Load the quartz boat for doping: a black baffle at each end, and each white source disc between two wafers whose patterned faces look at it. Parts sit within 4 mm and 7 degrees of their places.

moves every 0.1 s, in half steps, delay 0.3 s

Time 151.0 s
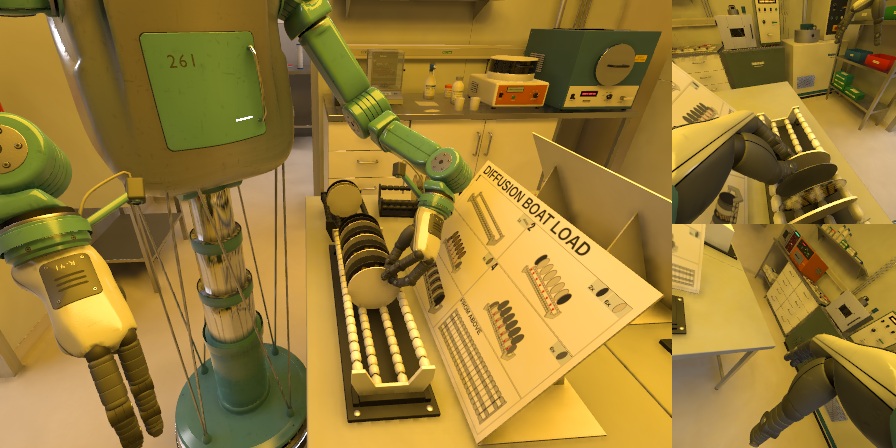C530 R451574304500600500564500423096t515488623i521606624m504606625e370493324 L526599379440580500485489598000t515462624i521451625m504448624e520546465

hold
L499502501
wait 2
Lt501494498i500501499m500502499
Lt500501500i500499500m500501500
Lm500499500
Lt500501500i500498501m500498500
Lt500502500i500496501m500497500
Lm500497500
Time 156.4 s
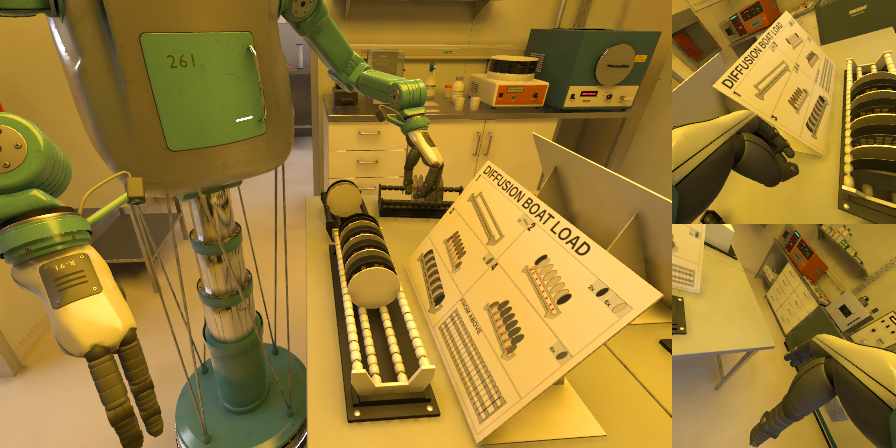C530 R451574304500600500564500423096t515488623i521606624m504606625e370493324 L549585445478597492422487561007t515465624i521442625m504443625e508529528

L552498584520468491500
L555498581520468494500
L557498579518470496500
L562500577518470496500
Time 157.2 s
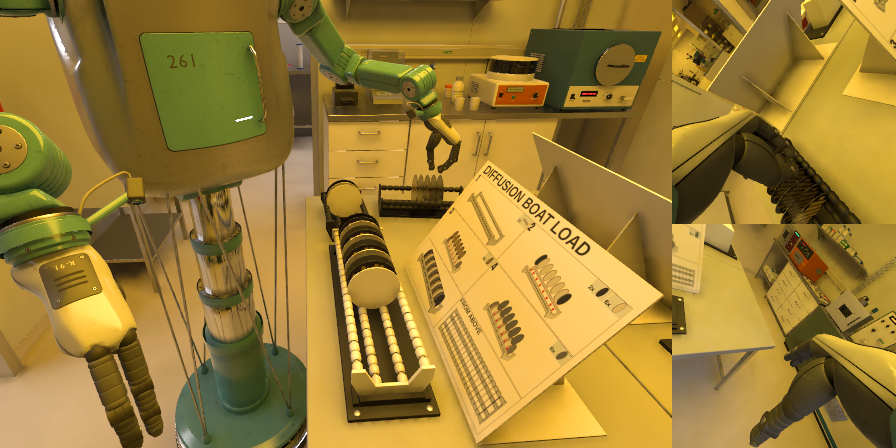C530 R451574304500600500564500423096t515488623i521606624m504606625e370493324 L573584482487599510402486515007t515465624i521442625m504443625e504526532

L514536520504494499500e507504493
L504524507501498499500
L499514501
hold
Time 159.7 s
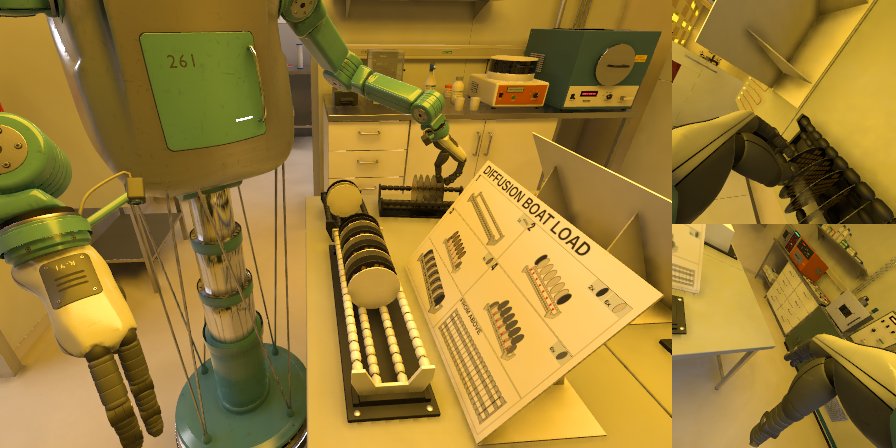C530 R451574304500600500564500423096t515488623i521606624m504606625e370493324 L580599492487598516401487503006t515464624i521443625m504444625e506530528

L497498500500502494500t500499500i499500500m500501500
L494496500498502482500t500495498i500502499m500502498
L493492501498504473500t501491497i499504498m500503498
L493488501498504470500t501490496i500505498m500504498
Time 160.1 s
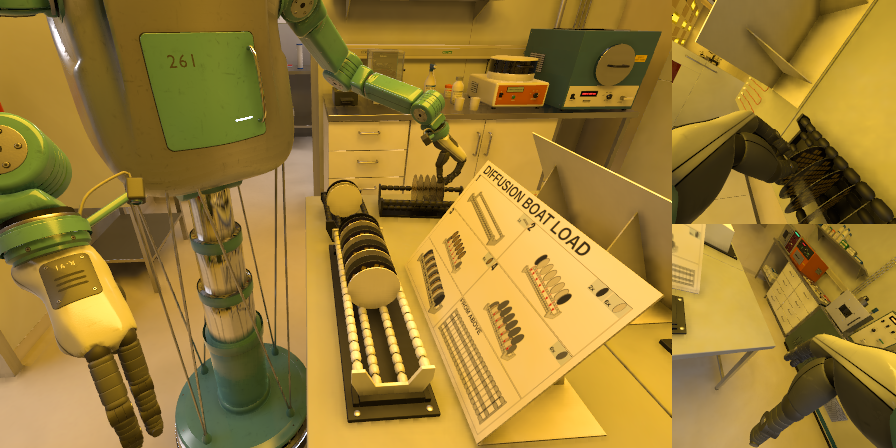C530 R451574304500600500564500423096t515488623i521606624m504606625e370493324 L580599492489598516401488503000t515461625i521447625m504448626e505530529

L494478500498504476500
L497464500i500505498m500504498
L500444500
L500424500e510464524
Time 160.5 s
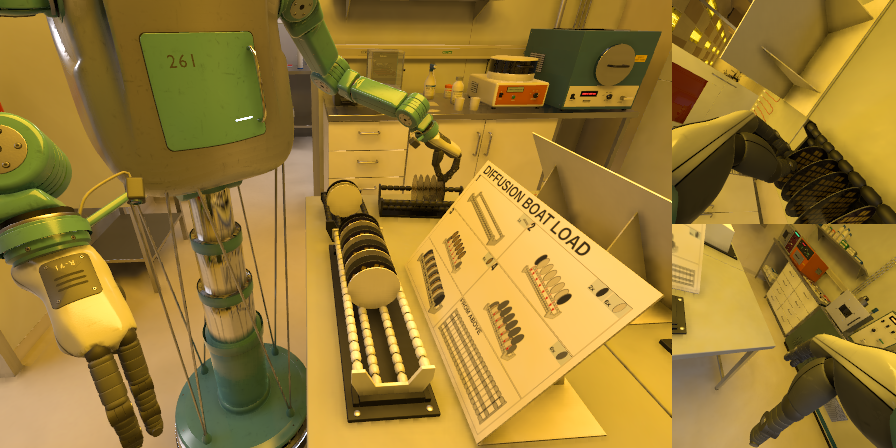C530 R451574304500600500564500423096t515488623i521606624m504606625e370493324 L579596492509598515400508506000t516459624i521448625m504448625e495533530

L494414489499506501500e509458528
L483414472493518501500e505458527
L474428458490528502500
L470450448490532502500e492486511
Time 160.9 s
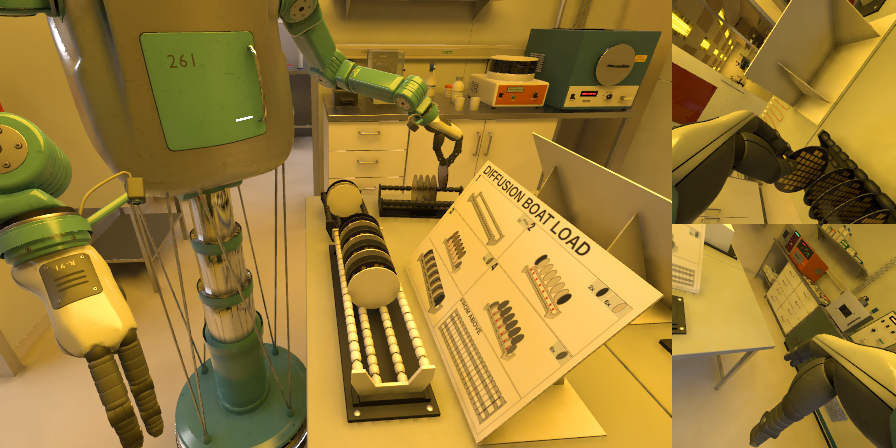C530 R451574304500600500564500423096t515488623i521606624m504606625e370493324 L579581491510598514401509508000t516459624i521448625m504449625e496527535

L468468441490534504500e492500503
L467478440489536506500e496500501
L467484440489536506500e499506496
L467490437489536506500e507506496
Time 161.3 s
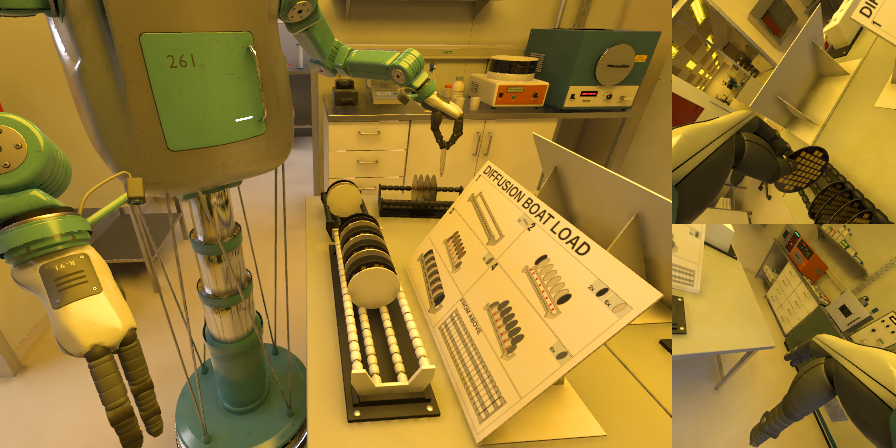C530 R451574304500600500564500423096t515488623i521606624m504606625e370493324 L573569480511599505405509530000t516459624i521448625m504449625e494522538

L467492431489536506500e518494498
L465496430490536507500
L465496427490536507500
L465498424490536507500
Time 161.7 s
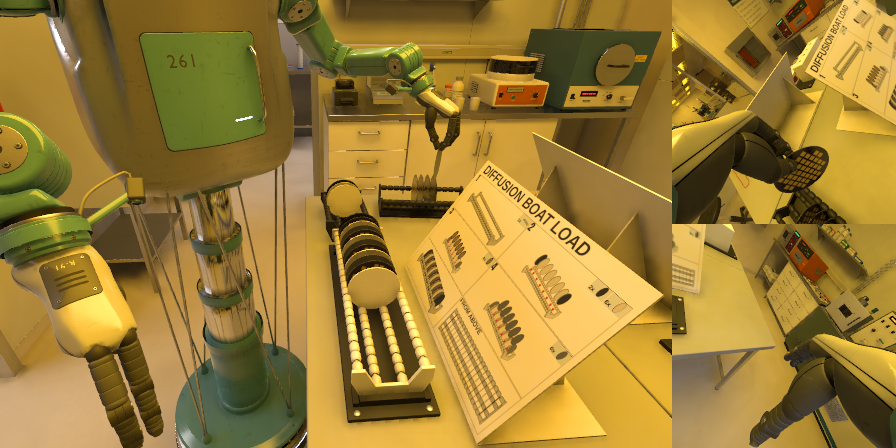C530 R451574304500600500564500423096t515488623i521606624m504606625e370493324 L565566465507600494416509554000t516459624i521448625m504449625e496523538

L462498418492536509500
L461498414492534511500
L459498410492534511500
L458498403493534510500
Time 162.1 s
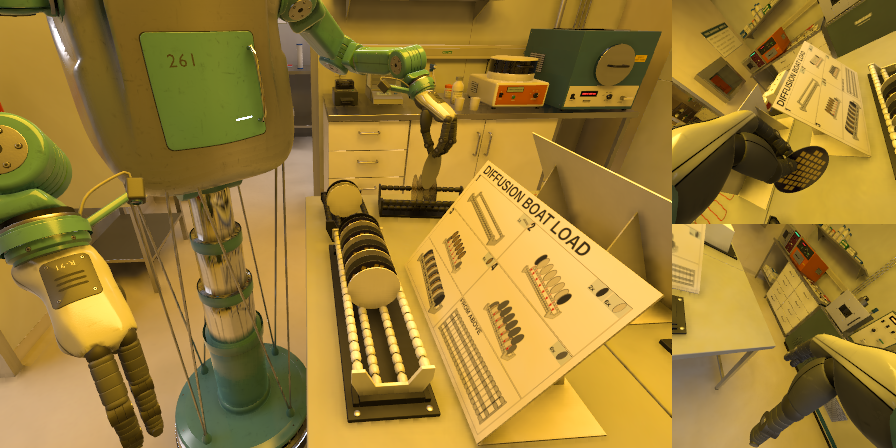C530 R451574304500600500564500423096t515488623i521606624m504606625e370493324 L557566448499599487434509574000t516459624i521448625m504449625e506520535

L458498403493532510500
L461498408494530509500
L461498411494526509500e550522432
L459498407496524510500e529560419
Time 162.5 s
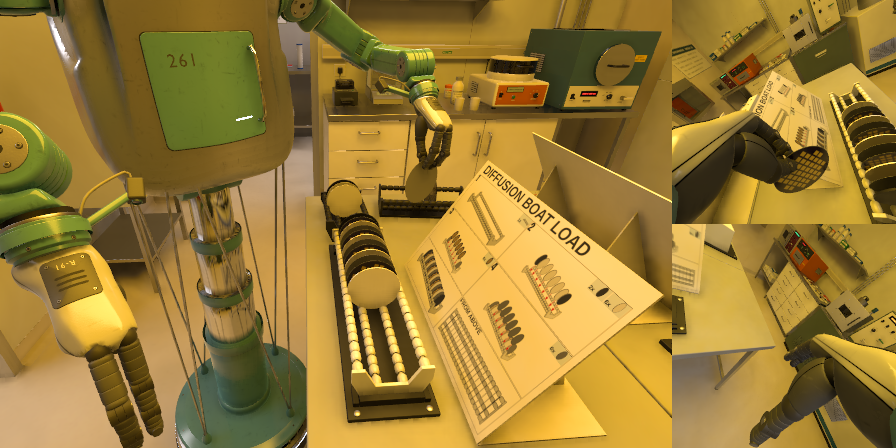C530 R451574304500600500564500423096t515488623i521606624m504606625e370493324 L548565428487598484454508588000t516459624i521448625m504449625e523516526

L455498400497524509500e517572405
L454496399497524506500e510566398
L454496399497522506500
L452500400497518506500
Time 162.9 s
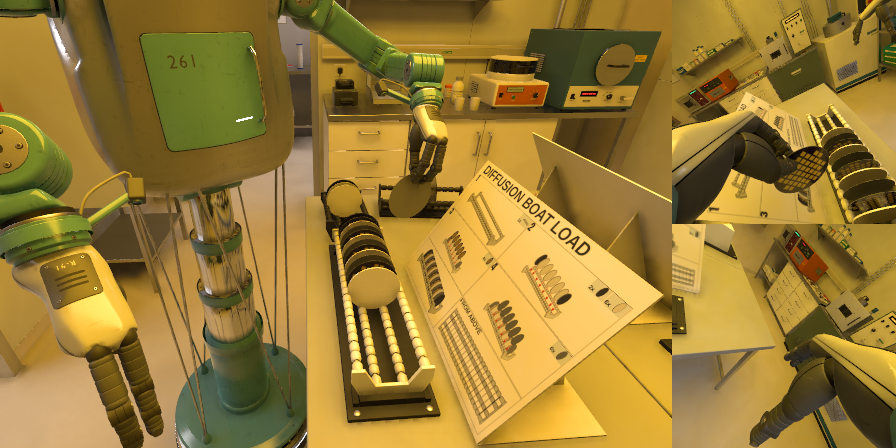C530 R451574304500600500564500423096t515488623i521606624m504606625e370493324 L539565407478597486471508595000t516459624i521448625m504449625e531525509

L455508403497516506500
L458524409499512504500
L462546424499510504500
L477576455
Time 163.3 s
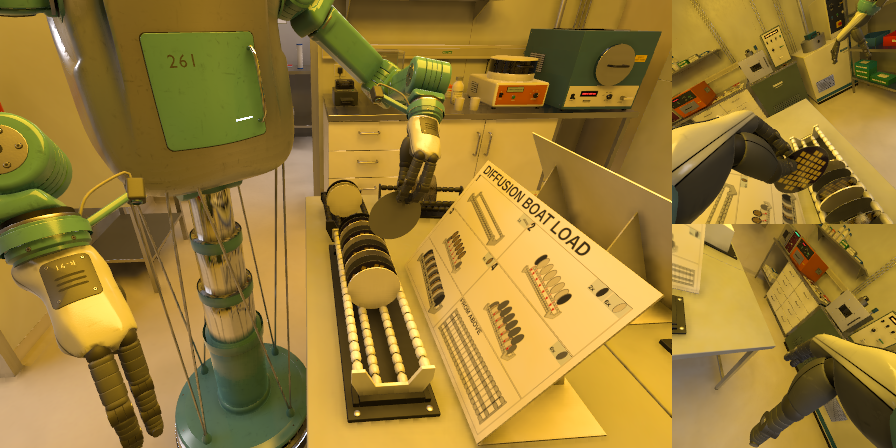C530 R451574304500600500564500423096t515488623i521606624m504606625e370493324 L528565386472595488485508599000t516459624i521448625m504449625e531536485

L491592483
L500586500
L501568504
L501544501
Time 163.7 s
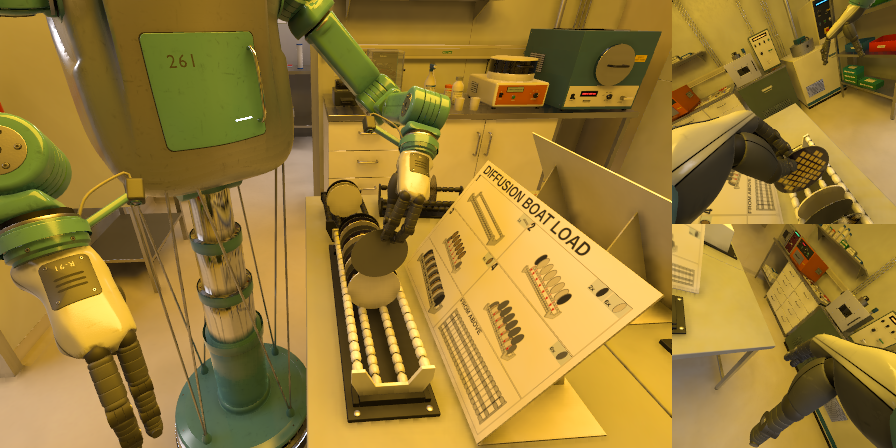C530 R451574304500600500564500423096t515488623i521606624m504606625e370493324 L523580374469595489490508599000t516459624i521448625m504449625e526542474

L500524500
L500510500
hold
hold
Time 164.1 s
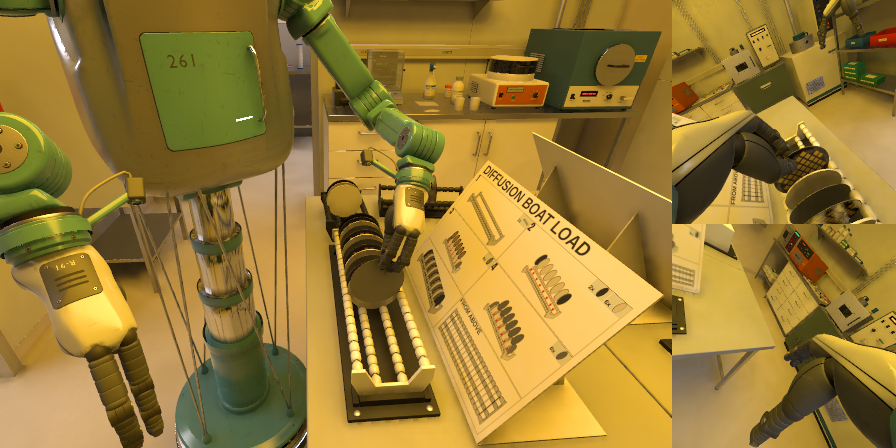C530 R451574304500600500564500423096t515488623i521606624m504606625e370493324 L523590375469595489489508599000t516459624i521448625m504449625e523545474

hold
L500508500500508500500
L500514500500516500500
L499518499500512500500
L499520499501506499500
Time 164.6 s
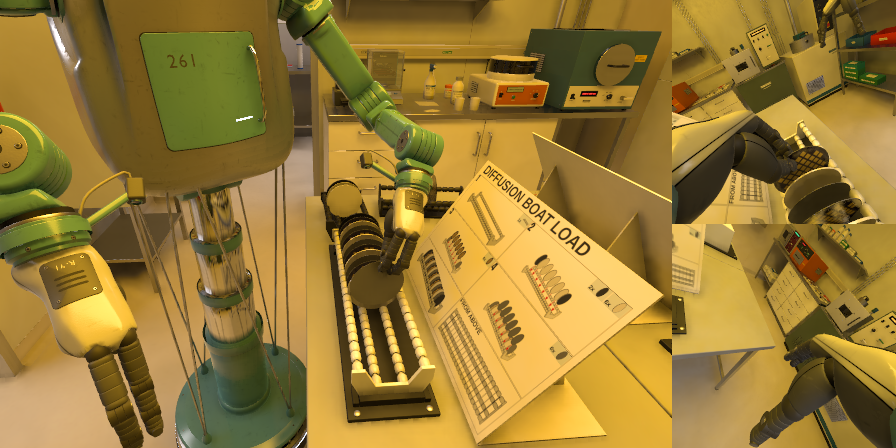C530 R451574304500600500564500423096t515488623i521606624m504606625e370493324 L523591375470595489490508599000t516459624i521448625m504449625e523545474

L500518497511504500500
L501516496523506500500
L500512494528508500500
L500508494528510500500
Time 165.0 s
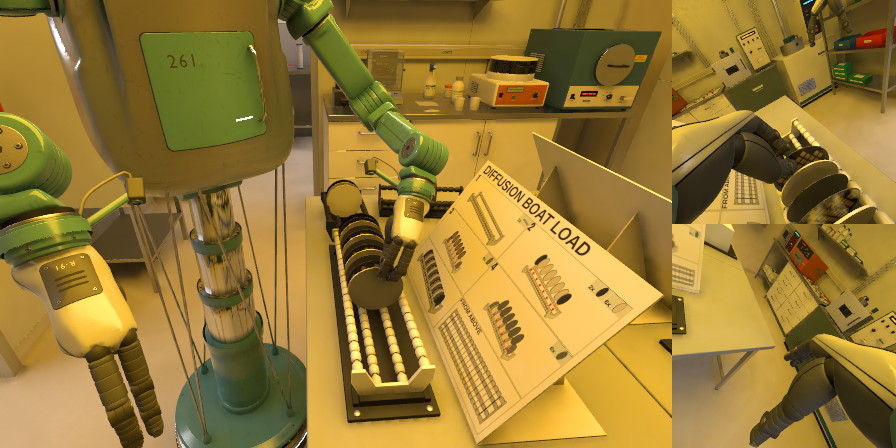C530 R451574304500600500564500423096t515488623i521606624m504606625e370493324 L523595375469595493498507600000t516459624i521448625m504449625e524544470

L501504499517506500500
hold
L499500501501500499500
L500500500
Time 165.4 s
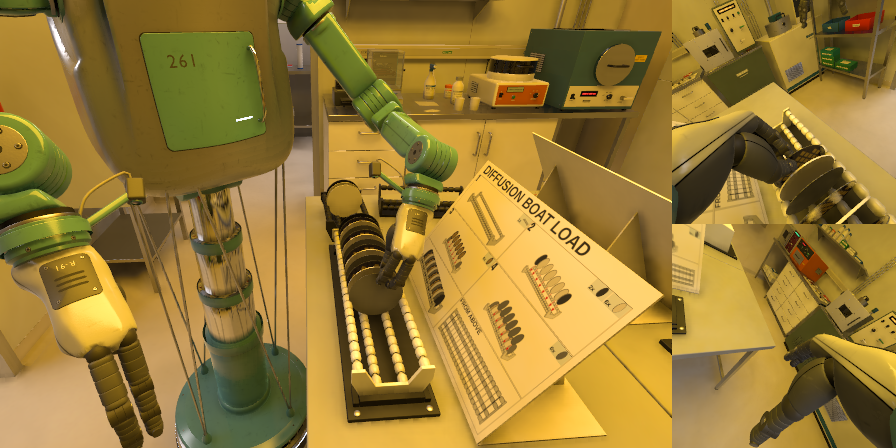C530 R451574304500600500564500423096t515488623i521606624m504606625e370493324 L523597374469594513504488599000t516460624i521448625m504449625e525541461

hold
hold
Lt500492498i499506498
Lt500496499i500503499m500502499
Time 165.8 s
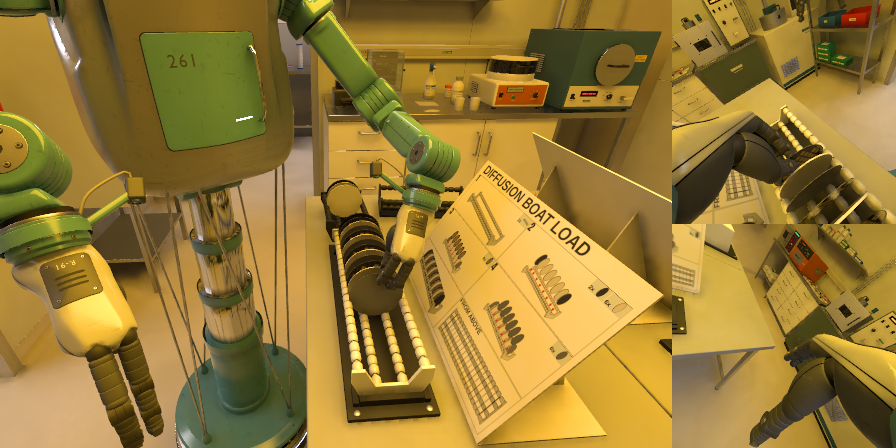C530 R451574304500600500564500423096t515488623i521606624m504606625e370493324 L523598375470594514504487599000t516460624i521448625m504449625e525541461

Lt500499500i501500500m500500501
Lt500501500i500499500m500499500
Li500498500m500498500
Lt500502499i500497499m500497499
Li500498500
hold
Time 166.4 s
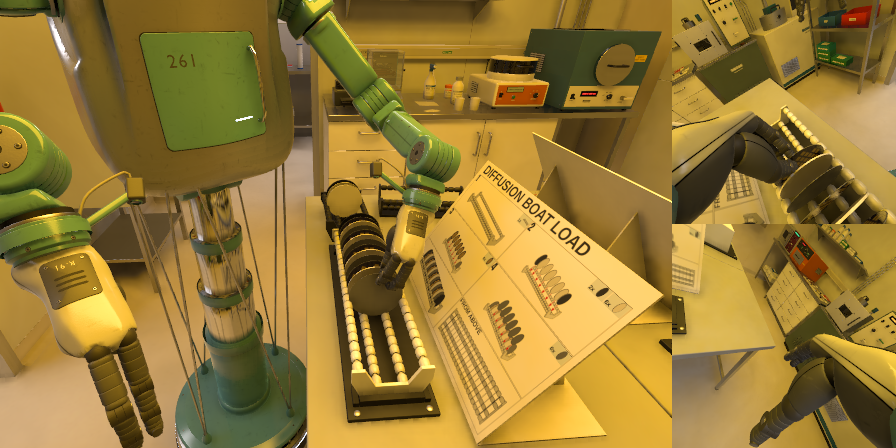C530 R451574304500600500564500423096t515488623i521606624m504606625e370493324 L523598374470594514504487599000t516462624i521447625m504448625e525541461

Lt500501500
hold
L500500497
L500500494
Lm500498500
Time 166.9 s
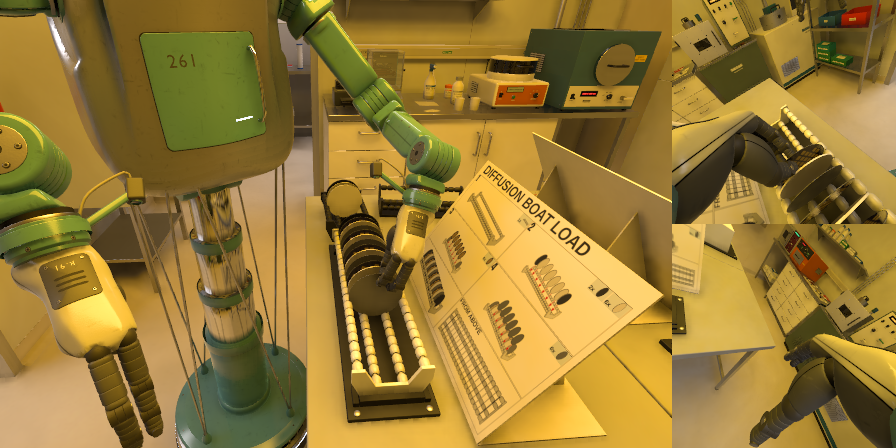C530 R451574304500600500564500423096t515488623i521606624m504606625e370493324 L523598374470594514504487599002t516462623i521445625m504445625e525541461

L501494499i500499500m500497500
L506486500
L510472501
L514454508500502500500
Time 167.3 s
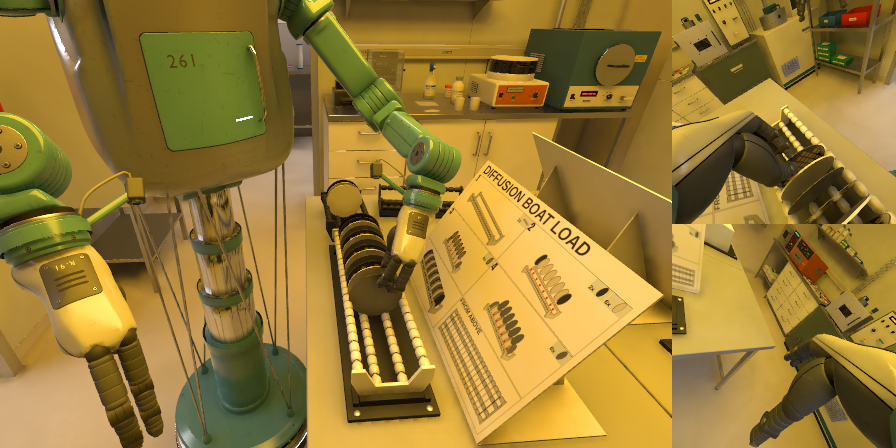C530 R451574304500600500564500423096t515488623i521606624m504606625e370493324 L523597374470594514504486599004t516463624i521445625m504444625e525541460

L517450528500512503500t500500501
L518460559500526503500t500501501i500499501m500500501
L515476582501534504500
L511490589501536504500
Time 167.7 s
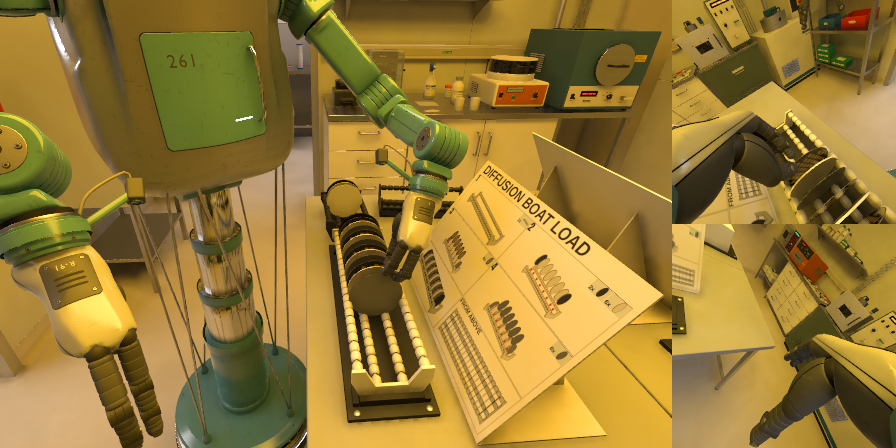C530 R451574304500600500564500423096t515488623i521606624m504606625e370493324 L526589376470594515508487599005t516463624i521444625m504442625e529538463

L508500589501538504500
L509502588501538504500
L512502588503538506500
L515500588504538504500
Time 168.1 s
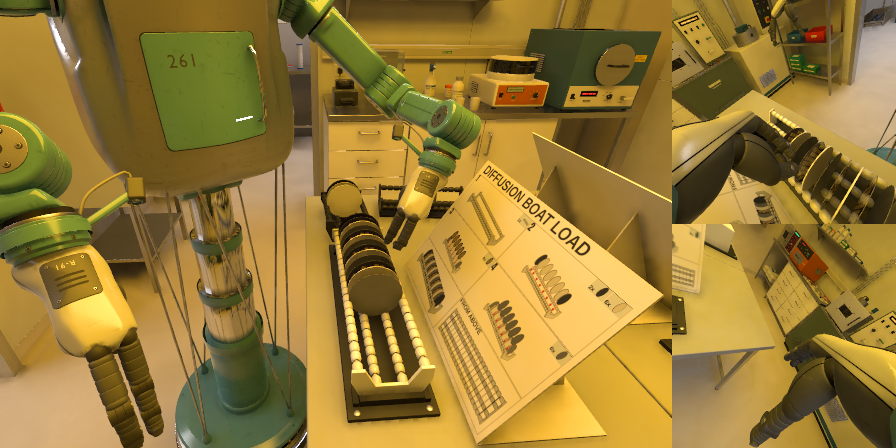C530 R451574304500600500564500423096t515488623i521606624m504606625e370493324 L528585395473594523534487593006t516464624i521443626m504442626e533535474

L517500589504536504500
L518502587503536503500
L519502586503538503500
L522500586504538504500
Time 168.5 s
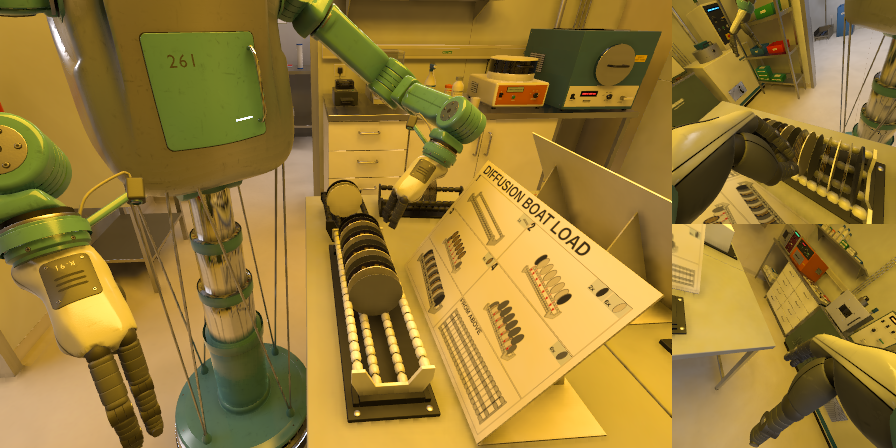C530 R451574304500600500564500423096t515488623i521606624m504606625e370493324 L532585415478593531558487580006t516464624i521443626m504442626e536531484

L525500586504538504500
L526502585504536504500
L528502583504536501500
L531500583504536501500
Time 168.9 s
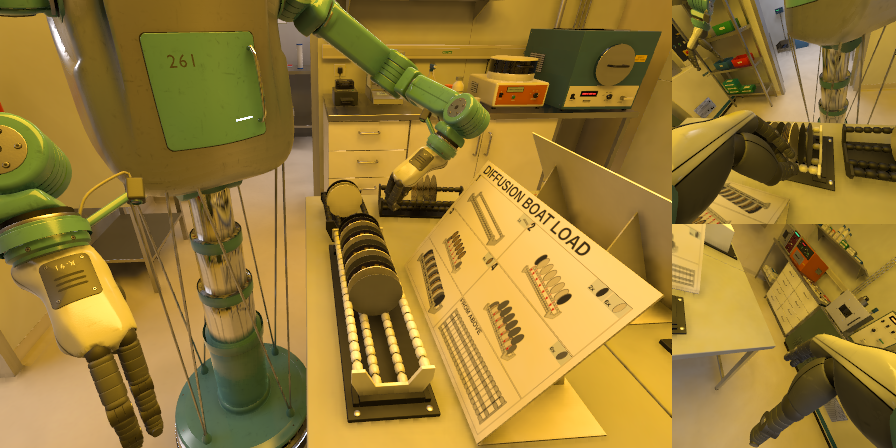C530 R451574304500600500564500423096t515488623i521606624m504606625e370493324 L536586434486592538579487560006t516464624i521443626m504442626e538527491

L533500583504538501500
L535500582504538501500
L536500580504536501500
L539500580506536500500
